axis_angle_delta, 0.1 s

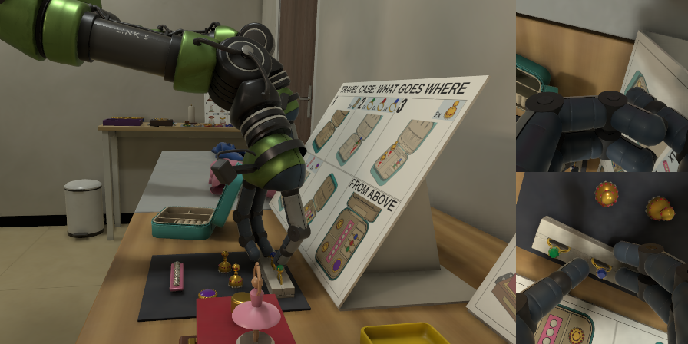R 621 -147 839, 0 0 -100, -73 69 0, 19, tips 0 -19 145, 12 17 147, -12 17 147. L 598 164 907, -17 -24 -96, 93 28 -23, 0, tips 0 28 145, 12 22 98, -12 22 97. Base. Camera 633 -632 1040, -6 98 -20, 100 7 3

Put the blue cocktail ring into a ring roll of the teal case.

right position: 0.0 0.0 0.0; gripper: 1.3; thumb: 0.0 0.3 0.1; index: 0.0 0.0 0.0; middle: 0.0 -0.6 -0.1
left position: 0.0 0.0 0.0; gripper: 0.1; thumb: 0.0 -0.1 0.0; index: 0.0 0.0 0.0; middle: 0.0 0.0 0.1
base: 0.0 0.0 0.0
